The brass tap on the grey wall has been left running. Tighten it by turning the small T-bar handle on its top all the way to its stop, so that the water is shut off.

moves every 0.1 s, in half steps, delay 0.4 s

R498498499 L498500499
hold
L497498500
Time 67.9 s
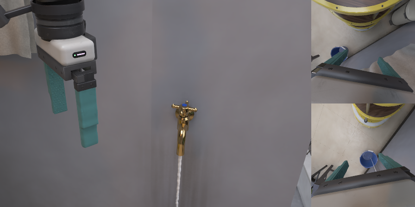C529 R470571358500600500440500580110e428430331 L397551422500600500440500580110e343416406

hold
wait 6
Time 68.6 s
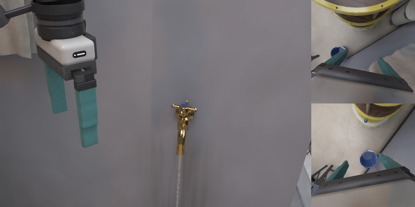C529 R470571358500600500440500580110e428430331 L397551422500600500440500580110e342416406

hold
hold
hold
hold
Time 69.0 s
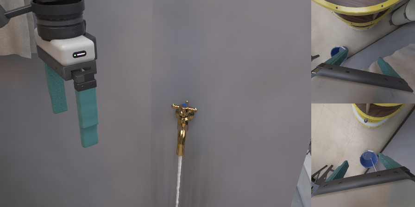C529 R470571358500600500440500580110e428430331 L397551422500600500440500580110e342416406

hold
hold
hold
hold
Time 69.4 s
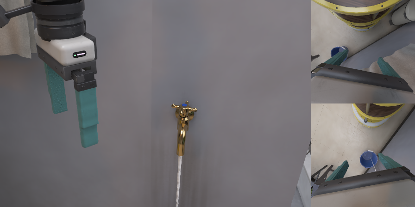C529 R470571358500600500440500580110e428430331 L397551422500600500440500580110e342416406

hold
hold
hold
hold
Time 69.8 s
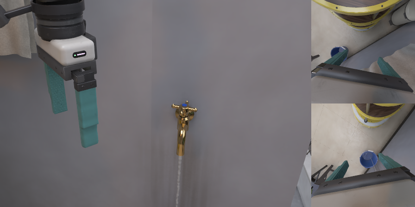C529 R470571358500600500440500580110e428430331 L397551422500600500440500580110e342416406

R514502514503494497500
R533504533505488497492
R551506551510480495500
R565506565511474493486
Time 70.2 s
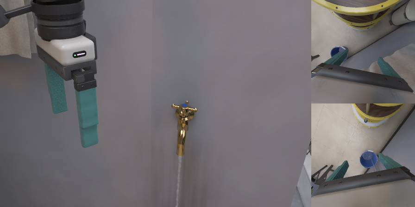C529 R470571358500600500440500580110e428430331 L397551422500600500440500580110e342416406

R574508573512470492500
R578512579516466490493
R579514583517464489500
R579514583517462489492
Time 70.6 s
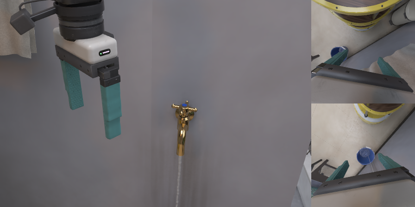C529 R481572369503600506429498571096e434435332 L397551422500600500440500580110e342416406

R573516580517460489500
R568518578519460487493
R562520576520460488500
R554520572520460488494
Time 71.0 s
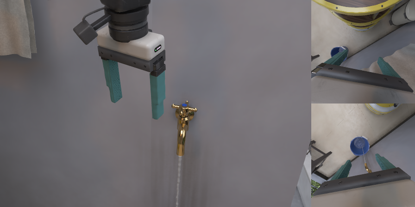C529 R498576387506598519412496548081e446447333 L397551422500600500440500580110e342416406

R547522566519460487500
R541522563519460487500
R532524558517460489500
R526526553517460489500
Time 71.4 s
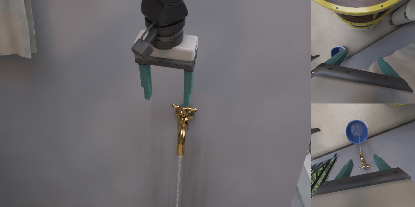C529 R512580404505594534402499519068e457464330 L397551422500600500440500580110e342416406

R518526550520460488500
R514528543519460490500
R506526536516464490500
R501522530513470490500
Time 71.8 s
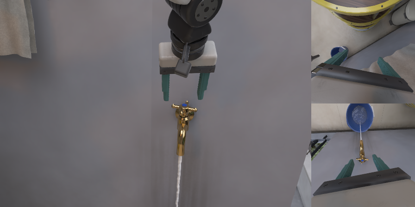C529 R520586417500588547401507488068e465484330 L397551422500600500440500580110e342416406

R497516519512478492500
R495512512510484495500
hold
hold
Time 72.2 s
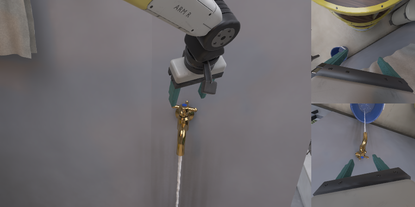C529 R523592425492582556409516463068e468502332 L397551422500600500440500580110e342416406

R497498500
hold
R497498500
hold
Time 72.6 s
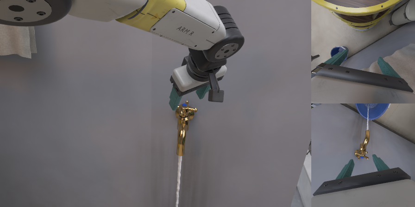C529 R522594427489580559412520457068e468506332 L397551422500600500440500580110e342416406

R496496499
R496496499
R496496499
hold
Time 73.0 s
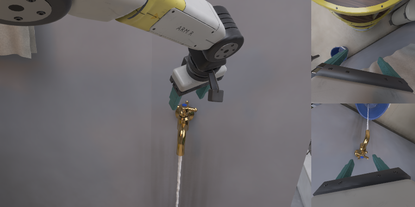C529 R522594427489580559412520457068e468506332 L397551422500600500440500580110e342416406

hold
hold
hold
hold
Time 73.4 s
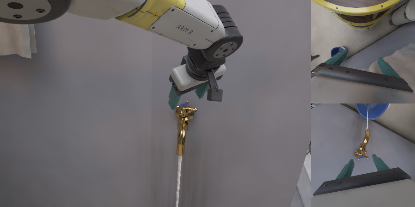C529 R522593427489580559412520457068e468506332 L397551422500600500440500580110e342416406

hold
hold
hold
hold
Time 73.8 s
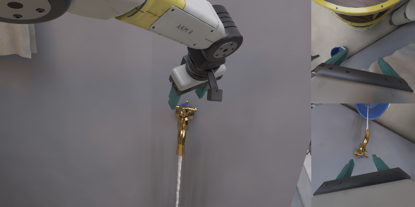C529 R522593427489580559412520457068e468506332 L397551422500600500440500580110e342416406

hold
hold
hold
hold
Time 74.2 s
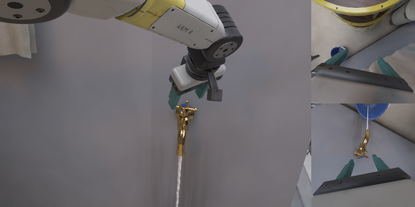C529 R522593427489580559412520457068e468506332 L397551422500600500440500580110e342416406

hold
hold
hold
hold
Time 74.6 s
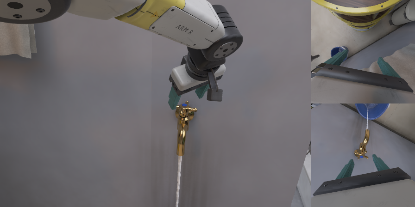C529 R522593427489580559412520457068e468506332 L397551422500600500440500580110e342416406

hold
hold
hold
hold
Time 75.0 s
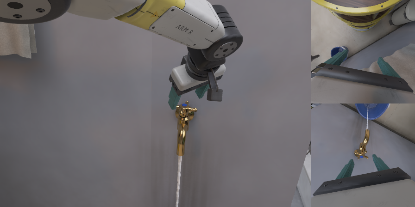C529 R522593427489580559412520457068e468506332 L397551422500600500440500580110e342416406

hold
hold
hold
hold
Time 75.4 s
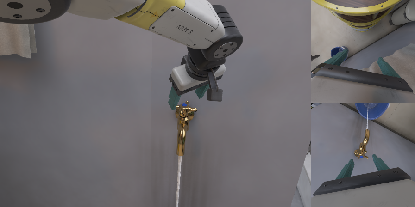C529 R522593427489580559412520457068e468506332 L397551422500600500440500580110e342416406

hold
hold
hold
R500516513
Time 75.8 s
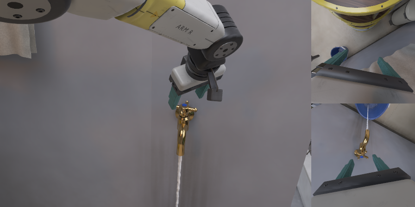C529 R522593427489580559412520457068e468506332 L397551422500600500440500580110e342416406

R500536528
R496546536
R497544534
R495536527
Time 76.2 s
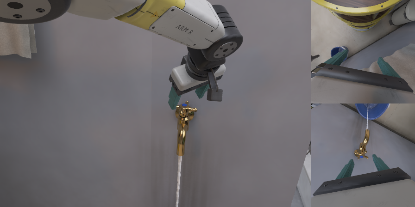C529 R522596429489580559412520457068e468507333 L397551422500600500440500580110e342416406

R495526519
R497514510
R496506507
hold
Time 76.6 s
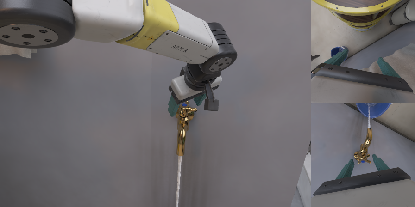C529 R522605435489580559412519457068e465518343 L397551422500600500440500580110e342416406

hold
R498498499498500499460
R498498499498500499460
R497498497500500500460
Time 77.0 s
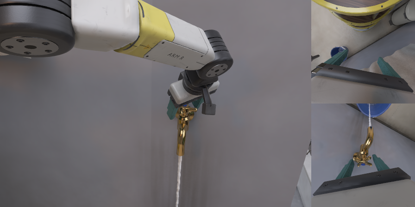C529 R521607437489580559412520457068e464520346 L397551422500600500440500580110e342416406

R497498497
hold
R497496500501500498460
R499496502501500498490
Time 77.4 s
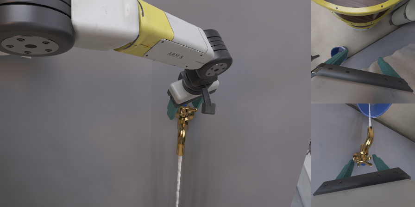C529 R522607437489581558412520457068e464520346 L397551423500600500440500580110e342416406

R497496500503500500490
R499496502502502501490
R499496502502508501500
R500496503503518500500
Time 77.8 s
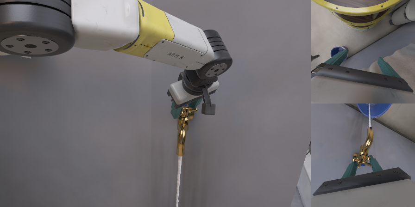C529 R522607437490581558412520457044e464520346 L397551422500600500440500580110e342416406

R502496501503530500500
R502496501503536500500
R502496501503538500500
R502496501503538500500
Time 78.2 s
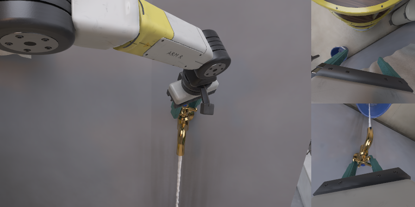C529 R522607437495581559408520465044e465517343 L397551422500600500440500580110e342416406

R502496501503538500500
R502496501503538500500
R502496501503536500500
R500496500503536500500
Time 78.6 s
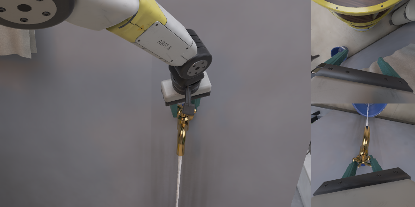C529 R523607437510581558403520489044e466506341 L397551422500600500440500580110e342416406

R500496500503538500500
R500496500503538500500
R500498500503538500500
R500498500503538500500
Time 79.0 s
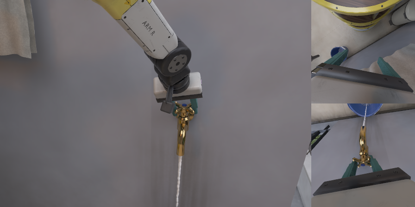C529 R524607436526581553403520516044e463495349 L397551423500600500440500580110e342416406

R500498500503538500500
R498498499503538500500
R500498497503538500500
R500498497503538497500
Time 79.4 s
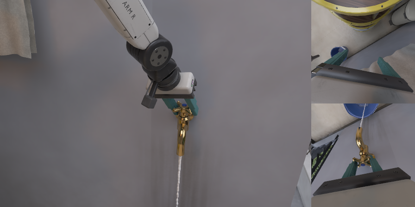C529 R524607436540581543412520543044e454487365 L397551423500600500440500580110e342416406

R500498497503538497500
R500498497503536497500
R500496497503530497500
R498496499501524496500
